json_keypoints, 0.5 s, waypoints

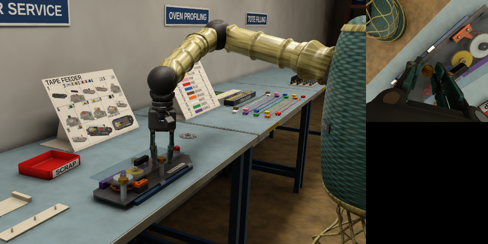R 642 -116 90, 0 0 -100, 100 7 0, 32. Base. Camera 550 985 488, 3 -97 -25, -100 -3 2
{"arm": {"points": [641.7, -115.9, 210.1, 616.0, -117.7, 90.0, 667.7, -114.1, 90.1]}, "base": [0.0, 0.0, 0.000]}

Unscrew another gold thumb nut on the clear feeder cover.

{"arm": {"points": [642.0, -116.5, 209.8, 631.2, -124.5, 89.8, 653.0, -108.1, 89.9]}}
